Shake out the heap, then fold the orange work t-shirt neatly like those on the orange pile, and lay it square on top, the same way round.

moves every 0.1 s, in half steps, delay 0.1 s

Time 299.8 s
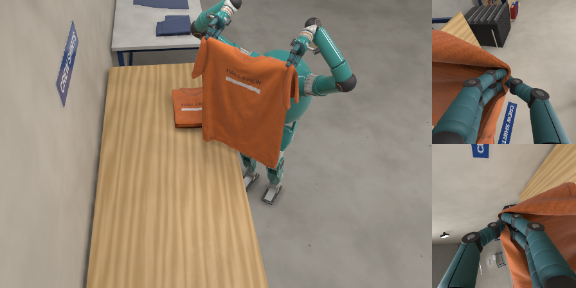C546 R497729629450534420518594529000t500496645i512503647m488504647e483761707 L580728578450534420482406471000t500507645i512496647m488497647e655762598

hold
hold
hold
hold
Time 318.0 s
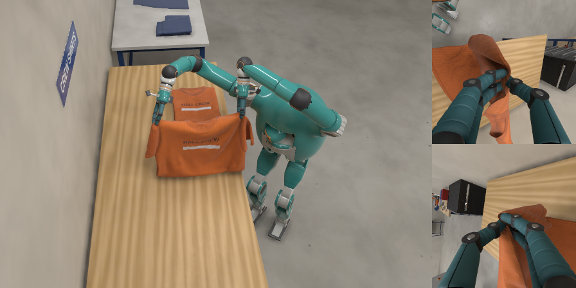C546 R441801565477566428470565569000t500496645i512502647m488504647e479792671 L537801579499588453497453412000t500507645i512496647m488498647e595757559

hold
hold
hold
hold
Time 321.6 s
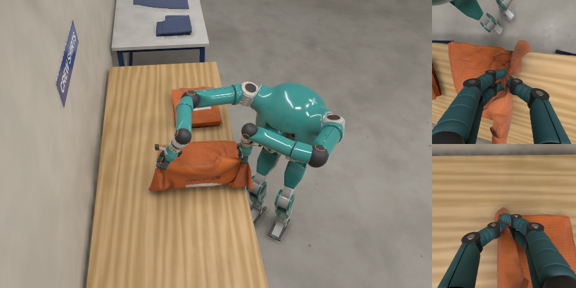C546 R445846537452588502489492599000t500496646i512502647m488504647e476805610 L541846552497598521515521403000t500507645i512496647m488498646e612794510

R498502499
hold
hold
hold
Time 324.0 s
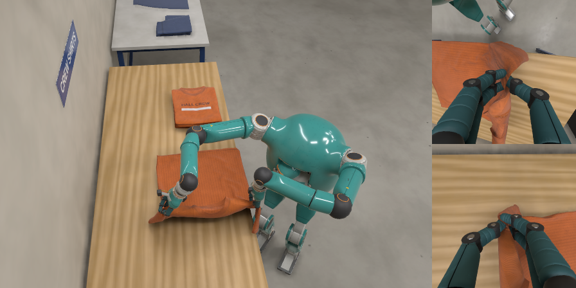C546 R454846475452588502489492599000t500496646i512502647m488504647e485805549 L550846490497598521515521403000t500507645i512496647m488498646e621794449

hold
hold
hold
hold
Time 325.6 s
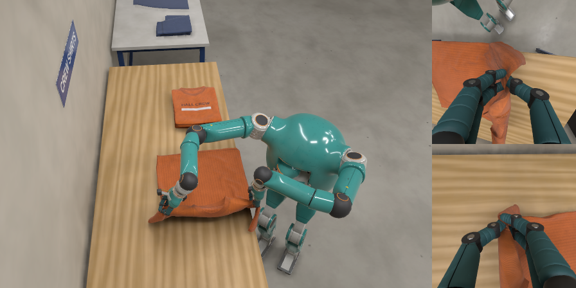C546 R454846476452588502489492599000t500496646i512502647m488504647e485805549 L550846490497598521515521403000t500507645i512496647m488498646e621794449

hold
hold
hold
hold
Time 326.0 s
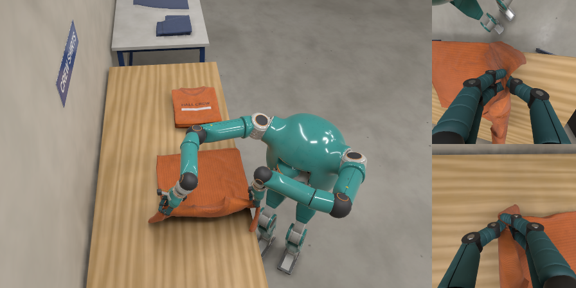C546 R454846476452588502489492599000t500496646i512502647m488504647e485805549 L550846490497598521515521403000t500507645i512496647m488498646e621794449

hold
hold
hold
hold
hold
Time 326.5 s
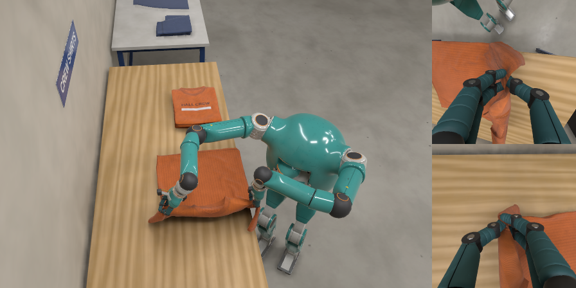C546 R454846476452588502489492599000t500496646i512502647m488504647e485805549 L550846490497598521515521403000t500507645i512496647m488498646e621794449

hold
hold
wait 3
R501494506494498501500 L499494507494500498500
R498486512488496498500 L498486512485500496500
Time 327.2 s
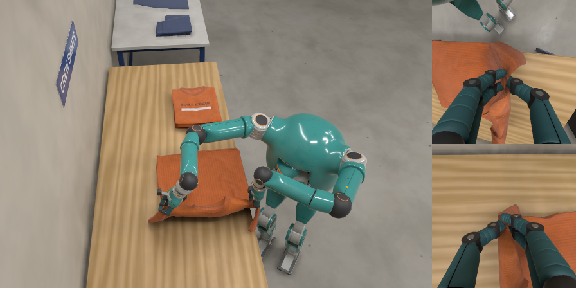C546 R454846476452588502489492599000t500496646i512502647m488504647e485805549 L550846490497598521515521403000t500507645i512496647m488498646e621794449

R497480520484496498500 L498480519479500494500
R497480520480494497500 L498478522479500491500
R498480522478494495500 L497476523476500491500
R497476523478494495500 L496476525475500490500
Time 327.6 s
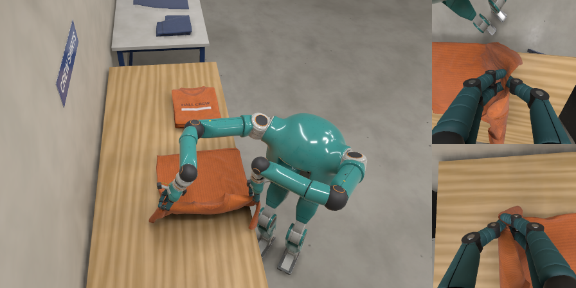C546 R453842479453588490486504599000t500496645i512502647m488504647e482804558 L550842494501600508515507401000t500507645i512496647m488498646e616787454

R496474525475494496500 L497474526472500490500
R496474528475492496500 L498472529470500489500
R496472528475492496500 L498472529470500489500
R496472528472492496500 L496472528470500489500
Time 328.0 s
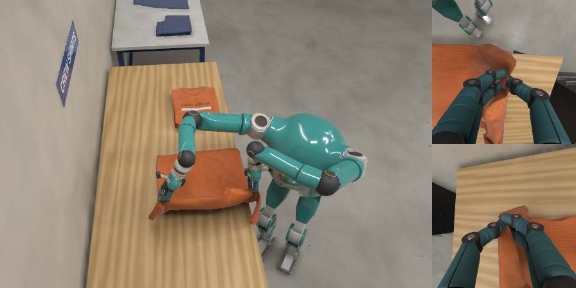C546 R453836484457585470481524595000t500496645i512502647m488504647e479802577 L550836499509598484515483403000t500507645i512496647m488498646e606777469

R496472528472492496500 L496472528470500489500
R496474528474492495500 L498472529470500489500
R496474525475492496500 L498474529470500489500
R497474523477494497500 L497476526472500490500e477472574
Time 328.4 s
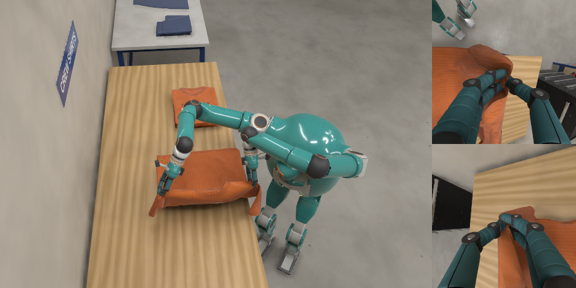C546 R452831489461579454477541589000t500496645i512502647m488504647e480800589 L549831504516593466513464408000t500507645i512496647m488498647e601772480

R497476523477494497500 L497478523475500490500e486468576
R497480520480494497500 L497478520478502493500
R496482518482494496500 L499482517479502494500
R497486513486496499500 L499486514484500495500
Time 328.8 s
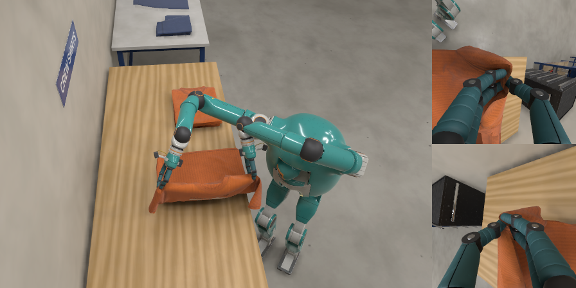C546 R452825494465571439474555579000t500496645i512502647m488504647e484797602 L549825509521583448509446417000t500506645i512496647m488498647e597767495

R498492509491498498500
L500498503497500498500
R501500498500500500500 L501500498498500499500
L500500500
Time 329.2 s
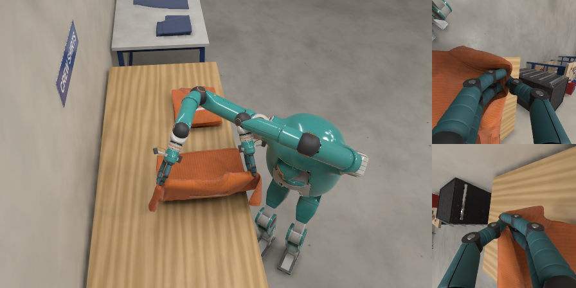C546 R451823496467567434474561575000t500497645i512503647m488504647e486795607 L549823510523578442507439421000t500506645i512496647m488498647e595766501

hold
hold
hold
R499498502
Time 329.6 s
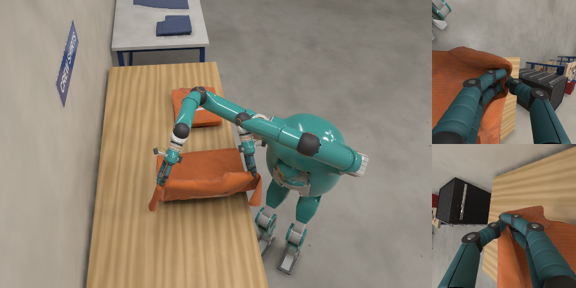C546 R452823495467567434474560575000t500497645i512503647m488504647e486795607 L549823510523578442507439421000t500506645i512496647m488498647e595766501

L497500500
hold
L500500500
hold
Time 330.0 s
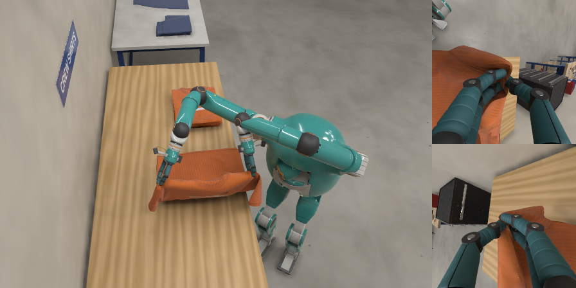C546 R452823496467567434473560575000t500497645i512503647m488504647e486795607 L548823510523578442507439421000t500506645i512496647m488498647e595767501

hold
hold
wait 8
R503514487502500501500 L503514490504498498500
R504528475 L506528477508496496500
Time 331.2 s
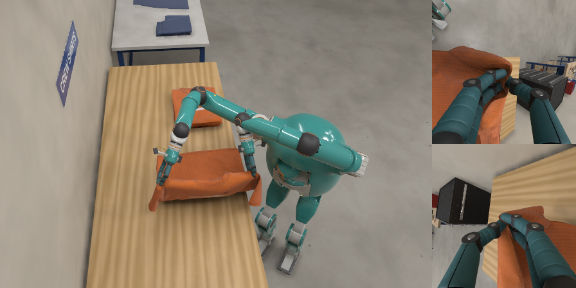C546 R452823496467567434473560575000t500497645i512503647m488504647e486795607 L549824510523578442507439421000t500506645i512496647m488498647e595767501

R505536471503502502500 L506536469509494495500
R505536471503502502500 L505534471509496495500
R505536474504502501500 L507534472509496495500
R505534474504502501500 L507534472508496496500
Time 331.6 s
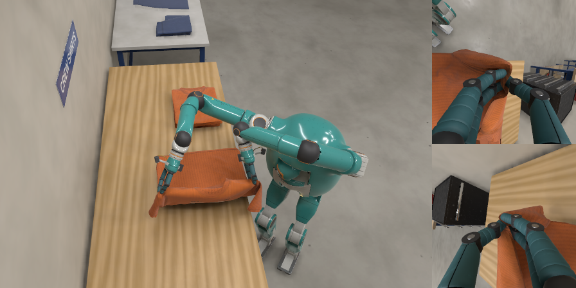C546 R453832489465569436474558577000t500496645i512503647m488504647e483799600 L550832504529581449508445417000t500506645i512496647m488498647e595771492

R505534471503502502500 L505534471508494496500
R505536471503502502500 L505534471509494495500e503510480
R504534472503502502500 L507536472509496495500e506502487
R505534474503502502500 L507534472508496496500
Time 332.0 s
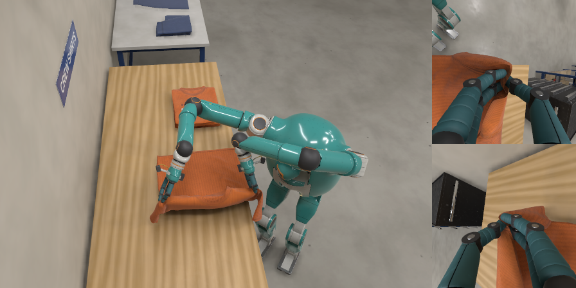C546 R454839483464570439474556579000t500496645i512503647m488504647e481802595 L551839498533583455509450414000t500506645i512496647m488498647e595773488

R505534474503502502500 L507532472509496495500
R505536471504502501500 L505534471509496495500
R505536471 L505534471509496495500
R505534474503502502500 L507534472508494496500
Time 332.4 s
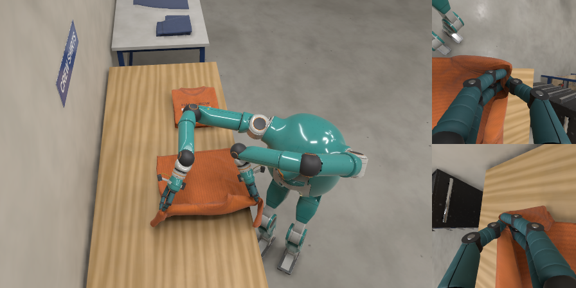C546 R455846477462571441474553581000t500496645i512502647m488504647e479806588 L553846493537584462510455411000t500506645i512496647m488498647e596777483

R505534474503502502500e497510465 L507534472508494496500
R507534472503502502500e498512460 L507534472509496495500
R505534471509504505500 L506536469516496500500
R505538471516506505500 L506538469522498505500
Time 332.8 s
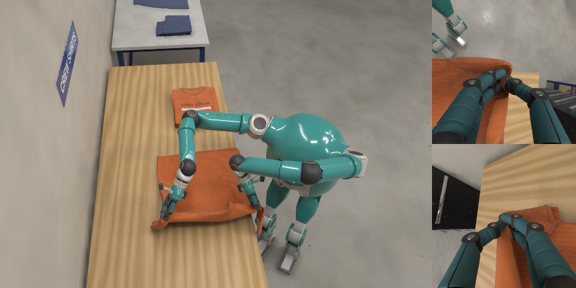C546 R456855471459573445475549584000t500496645i512502647m488504647e478811578 L554855486541586471513463408000t500506645i512496647m488498647e597783475

R506536469518506506500 L506538469526498505500
R506538469518506506500 L505538471526498505500
R505538471518508506500 L505538471525498507500
R505538471518508506500 L504538470525498507500
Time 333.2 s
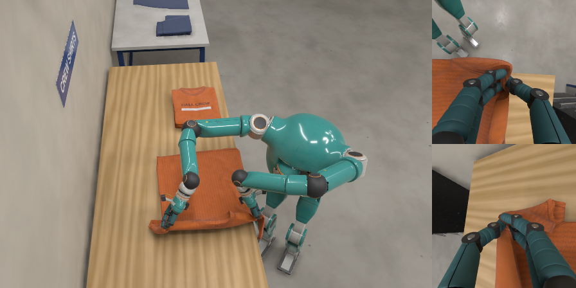C546 R457862465455577456477538590000t500496645i512502647m488504647e479814568 L555862481538591487515480403000t500506645i512496647m488498647e601788467

R505536471518506506500 L505540468525498507500
R505538471518506506500 L506540469526498505500
R505538471518508506500 L506538469525498504500
R505536471518506506500 L505538471523498506500
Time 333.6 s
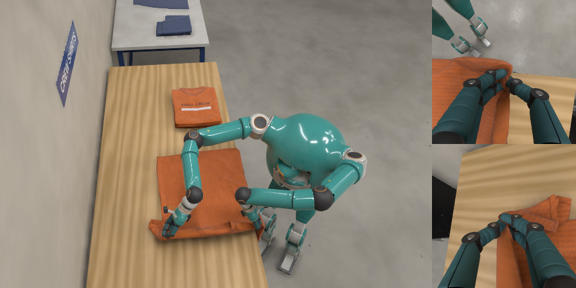C546 R458872459449581471481523596000t500496645i512502647m488504647e483820550 L556872474534594508517502402000t500506645i512496647m488498647e608798456

R503530477518506506500 L504530475524496509500
R502524484515506507500 L502524481523494510500
R502516484512506507500 L502518484521494512500
R501518486513506506500 L502518484520494511500e530536475
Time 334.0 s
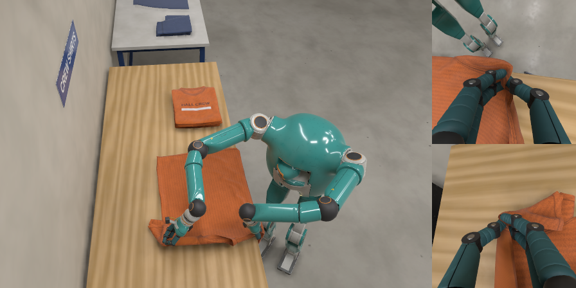C546 R458877455445581481484512598000t500496645i512502647m488504647e487822542 L556877470528593523520517404000t500507645i512496647m488498647e612804452

R501518486512506504500 L502520484520494511500
R501518486512506504500 L502522484521494512500
R501516483513506506500 L502518484521494512500
R502520484513506506500 L502520484521494512500
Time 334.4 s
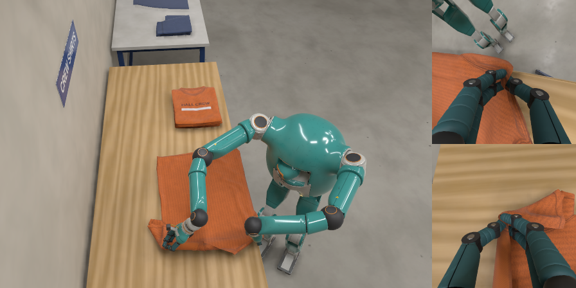C546 R458881452441580493489501599000t500496645i512502646m488504647e495825530 L557881467518590540523536409000t500507645i512497647m488498647e619813446

R502520484513506506500 L502520484521494512500
R500518484513508506500 L501522483520494511500
R501516483513506506500 L502520484520494511500
R503516487512506504500 L501520486520496511500
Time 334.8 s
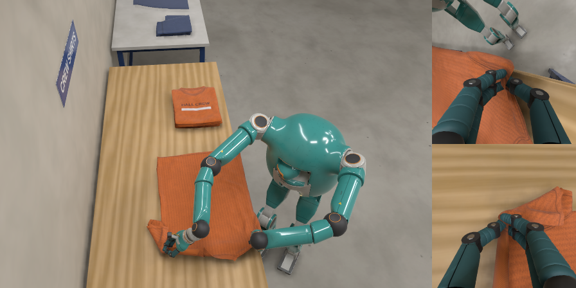C546 R458886448438579504494490599000t500496645i512502646m488504647e505828519 L557886464509584554523551417000t500507645i512497647m488498646e624820444

R501510493508504503500 L502512491512498507500
R500502497
hold
hold
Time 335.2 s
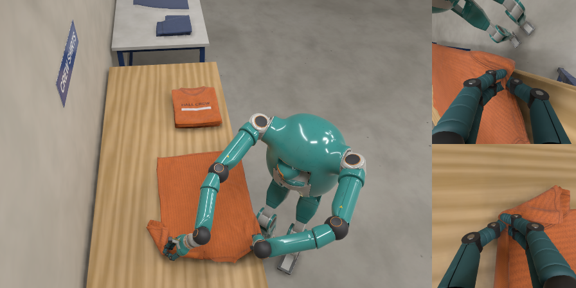C546 R459887448437578508496487599000t500496646i512502646m488504647e511829515 L557887463506581559522556420000t500507645i512497647m488498646e625823443

hold
hold
R500500503 L499500502
R498500506 L499500504 B501501500
R497500508 L498500509 B503502500
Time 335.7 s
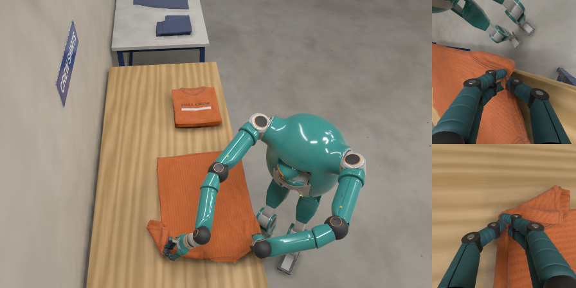C546 R459887448437578508496487599000t500496646i512502646m488504647e510829516 L557887463506581559522556420000t500507645i512497647m488498646e625823443

R498502509 L498500509 B504503500
R498502512 L497500510 B505504500
R498500516 L499500514 B506505501
R496500518 L498500519 B506506501
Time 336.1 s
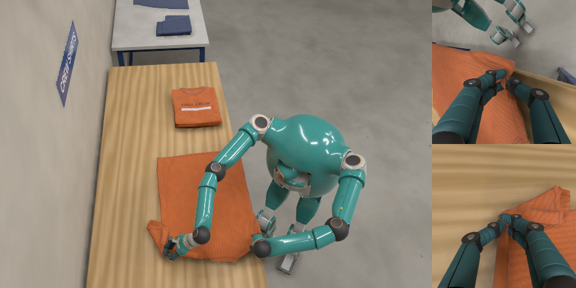C546 R458887448437577508496487599000t500496646i512502646m488504647e507828516 L556887463506581559522556420000t500507645i512497647m488498646e625823442

R495502519 L496502518 B507506500
R497502520 L497500520 B508507500
R497500523 L495500522 B509507501
R495500526 L496500525 B509508501
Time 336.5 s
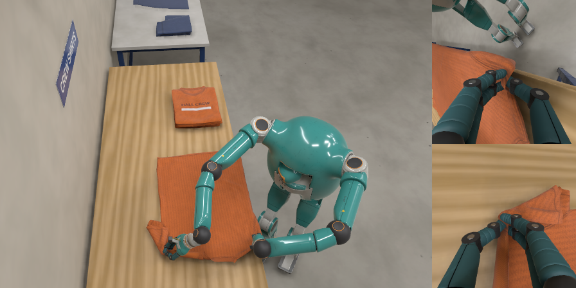C546 R458887448437577507495487599000t500496646i512502646m488504647e501828517 L557887463506581559522556420000t500507645i512497647m488498646e626823436

R496500528 L496500528 B510508500
R495502529 L495500529 B511509500
R494502531 L493500528 B511510501
R494502531 L494500531 B512510501
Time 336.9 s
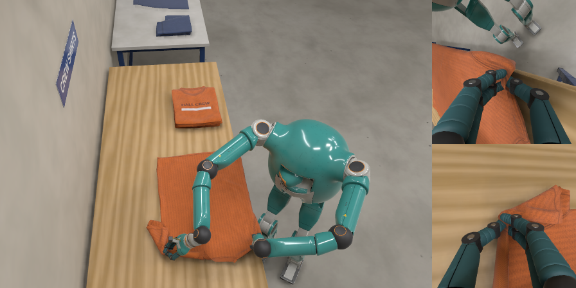C546 R458887448437577507495487599000t500496646i512502646m488504647e498827517 L557887463506581558522556420000t500507645i512497647m488498646e626823432

R495498532 L495500532 B512510501
R494500533 L494500533 B513510501
R493502535 L494500533 B513511501
R494500533 L494500533 B513511500
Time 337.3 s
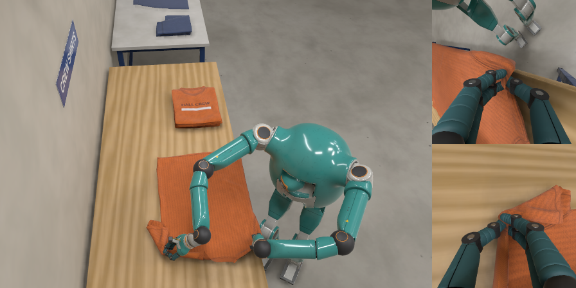C546 R459887448437577507495487599000t500496646i512502646m488504647e494826517 L557887463506581559523556420000t500507645i512497647m488498646e626823426

R495500535 L495502535 B513511500
R494500536 L495500535 B513511501
R491500537501502498500 L493500535 B513511501
R493500535 L494500533502502501500 B513511501
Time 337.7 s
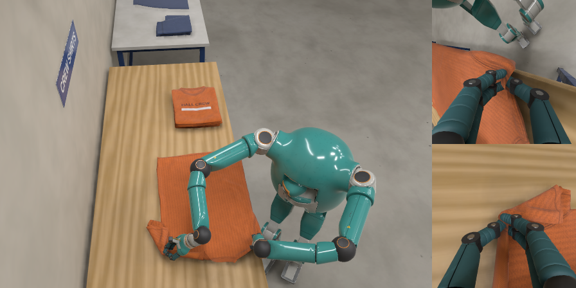C546 R459887448437577507495487599000t500496646i512502646m488504647e490825516 L557887463505581559523556420000t500507645i512497647m488498646e626822418

R495500535 L494500533 B513511501
R494500533 L494500533 B512511501
R495500532 L494500533 B512510500
R495502532 L495500532 B512510500
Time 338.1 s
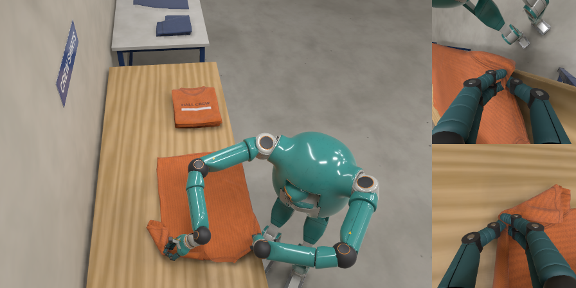C546 R459887448437578508495487599000t500496646i512502646m488504647e488824516 L557887463505581559522557421000t500507645i512497647m488498646e625823414

R494502531 L495500529 B512509501
R493500528 L495500526 B511509501
R496498528 L495498526 B510509501
R496500528 L496498528 B509508500
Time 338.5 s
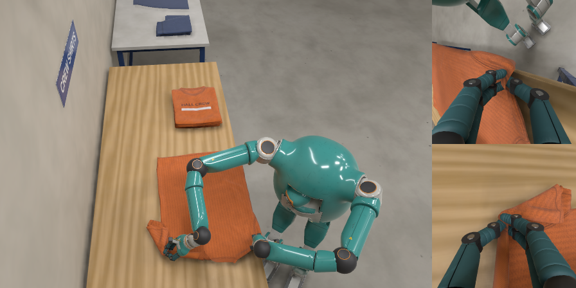C546 R459887448437578507495487599000t500496646i512502646m488504647e487823515 L557887463505581559522557421000t500507645i512497647m488498646e624823408

R496500525 L496500525 B509507500
R495502522 L495502522 B509507500
R495500519 L496500518 B508507501
R496500518 L498500516 B506506501
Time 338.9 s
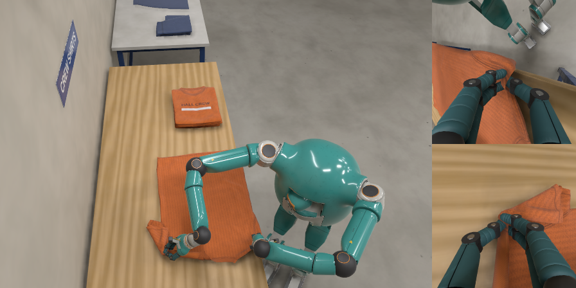C546 R459887448437578507495487599000t500496646i512502646m488504647e486821515 L557887463505581559522557421000t500507645i512497647m488498646e622823404

R498498516 L498500516 B505505500
R499500514 L499500514 B505504500
R498502512 L498500509 B504503500
R498502506 L498500506 B503502500
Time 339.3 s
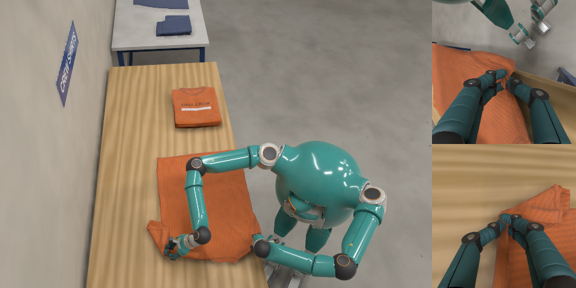C546 R459887448437578507495487599000t500496646i512502646m488504647e486821515 L557887463505581559522557421000t500507645i512497647m488498646e622823402

R498498506 B502501500
R499498504 L499500504
hold
hold
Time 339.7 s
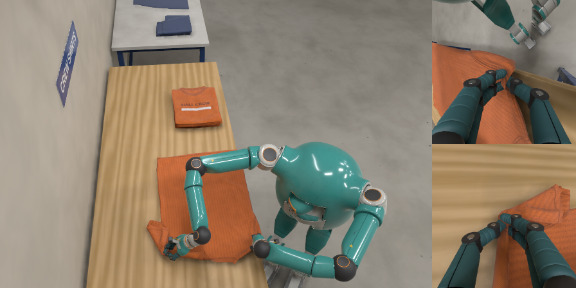C546 R459887448437578507495487599000t500496646i512502646m488504647e486820515 L557887463505581559522557421000t500507645i512497647m488498646e621823402

hold
hold
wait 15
R500498500506504499500 L500500500502500501500
R500498497511510499500 L500502500503500502500
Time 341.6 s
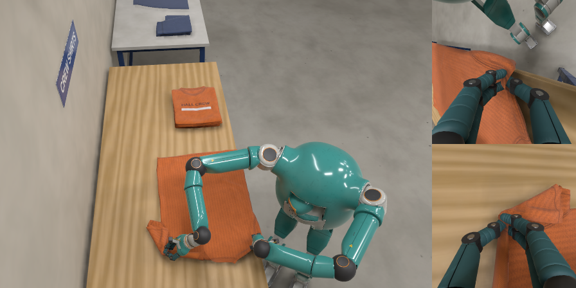C546 R459887448437578508495486599000t500496646i512502646m488504647e486820515 L557887463505581559522557421000t500507645i512497647m488498646e621823402

R501498496517514498500 L501502498503500502500
R501500496520516498500 L501502498503500502500
R501498496522518497500 L501502498503498505500
R501498496524520499500 L501502498505498507500
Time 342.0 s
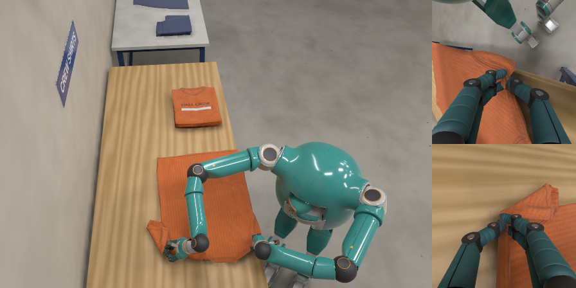C546 R459887448441577524505474596000t500496646i512502646m488504647e488822507 L557888463504579561521559422000t500507645i512497647m488498646e622824401

R501498496525520497500 L500502497505500507500
R501498496525520497500 L500504497505500504500
R500498497525520497500 L501504498505500504500
R501498496524518499500e538510436 L501502498506500505500
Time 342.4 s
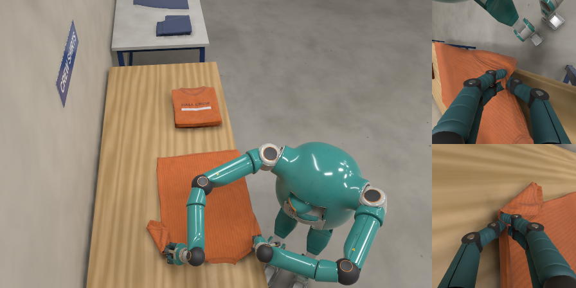C546 R459886447449570549520454586000t500496646i512502646m488503646e495826491 L557888463500577564519563425000t500507645i512497647m488498646e625826399

R501498496522518497500 L501502498505498504500
R499498494520516498500 L501504498505498504500
R497498498518514499500 L501502498503500505500
R498498499514512501500 L501502498
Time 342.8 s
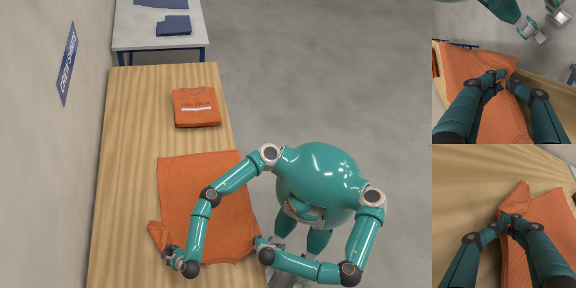C546 R459886447456563564527442577000t500496646i512502646m488503646e502828481 L557889462497575567518566427000t500507645i512497647m488498646e627828399

R500498500507506501500
R500500500503502500500m500477487
hold
R500500500
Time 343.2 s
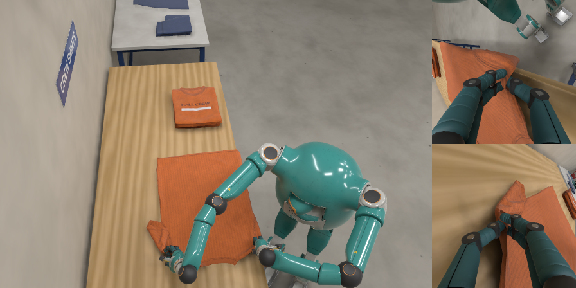C546 R459886447459560569530438572000t500496646i512502646m488503646e508831474 L557889462496574567517566427000t500507645i512497647m488498646e628829398

hold
R500502500t500527482i500480488m500479488 Lt500474483i500522487m500521488
R500504500t500514490i500492494m500491494 L499500502t500486491i500510493m500509494
R500508500t500494498i500509499m500507499 Lt500504498i500493498m500492499
R500508500t500485500i500517501m500516501 L500502500t500513500i500485499m500483500
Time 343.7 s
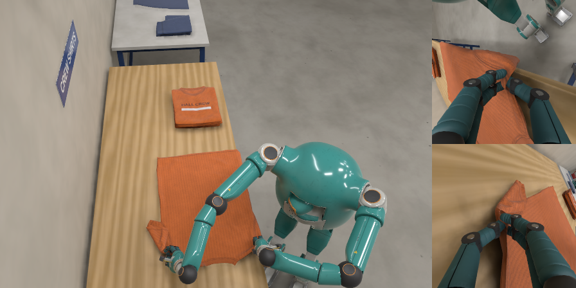C546 R459886447459560569530438572000t500496646i512502646m488503646e508831474 L557889462496574567517566427000t500507645i512497647m488498646e628829398

R502508501t500483501i500519502m500517502 L500502500t500515502i500483501m500482501
R502508501t500487501i500514501m500513501 L500502500t500512502
R500506500t500495500i500505500m500505500 Lt500504501i500495501m500495501
hold
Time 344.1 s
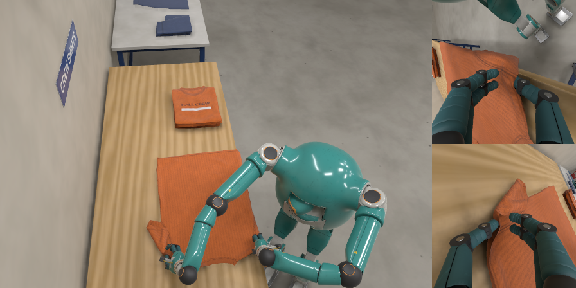C546 R459888447459560569530438572022t500480645i512519647m488519647e509832474 L557889462496574567517566427022t500520646i512481646m488481646e628829398

R500502500t500501500i500499500m500499500 Lt500499500m500501500
hold
hold
Rt500499500i500501500m500501500 Lt500501500m500499500
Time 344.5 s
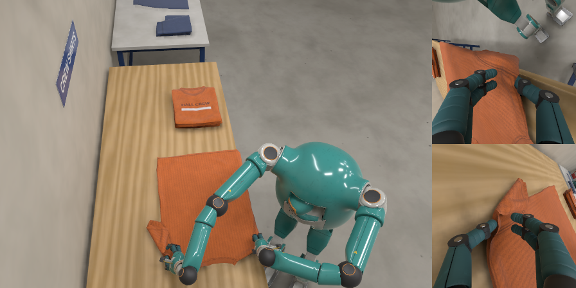C546 R459888447459560569530438572024t500479645i512520646m488520647e509832474 L557889462496574567517566427024t500521646i512480647m488480647e628829398

Rt500499500m500501500
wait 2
R512476482491494498500t500497500i500503500m500503500 L501480480t500503500i500497500m500497500
R526452464481488498500e467440522 L503458461
R531440458477486497500e470424522 L503446451i500497500
R531448464480488497500t500496500i500504500m500504500e481432518 L506450454t500503500i500496500m500497500
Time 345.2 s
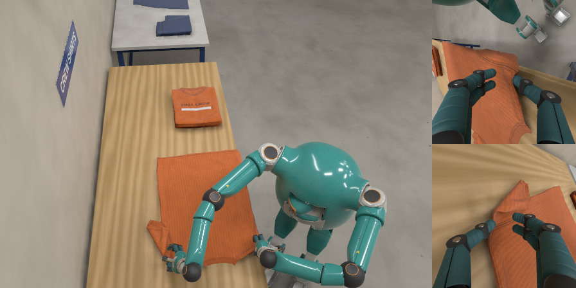C546 R462882442456566561526444579029t500476645i512522646m488522647e505826476 L557883457496574567517566427029t500524646i512478647m488478647e629827397

R526462480482496496500t500490500i500510500m500510500e485448516 L517462462497504500500t500510500i500489500m500490500
R523474500488504496500e485462519 L529474470493508502500m500490500
R521478512489506494500e483468522 L538478471490510503500
R523478513489506494500e485462526 L544478466489510504500
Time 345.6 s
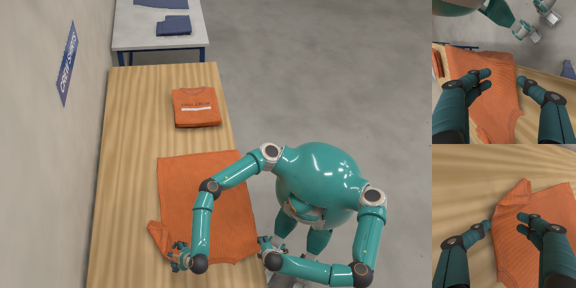C546 R468874439457574552523453585046t500468645i512531647m488531647e502815480 L561876449498576564514564424046t500533646i512469647m488469647e634821395

R526472513488508493500e486456527 L550472463486512504500
R532472515486510492500e485456532 L555472459485514503500
R533470516485510490500e485456532 L556468458485514503500
R535470517485510490500e484464536 L560466456485516503500
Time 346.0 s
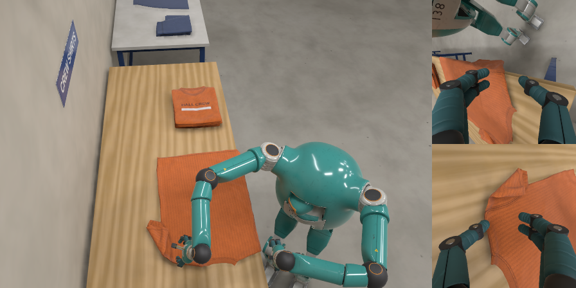C546 R475868442464581546526461589049t500466645i512533647m488533647e498803488 L574869439501583555503555417050t500534646i512467647m488467647e646812391

R536468519485510490500e483470540 L566466452483516505500
R536466519485510490500 L567466451483516505500
R538466517483512489500 L568464449483518505500
R539466518482512491500 L569462448482518504500
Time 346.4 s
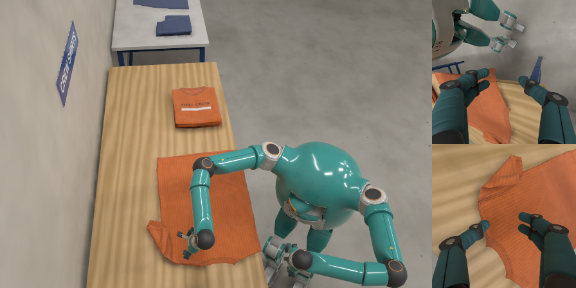C546 R484861446473589538530470591049t500466645i512533647m488533647e494797498 L588862428503590544490544411050t500534646i512467647m488467647e660805389

R538464520482512491500 L571462446482518504500
R539464521483512489500 L572462447482518504500
R541464519483510489500 L572462447482518504500
R541464519483510489500 L571462449481518505500
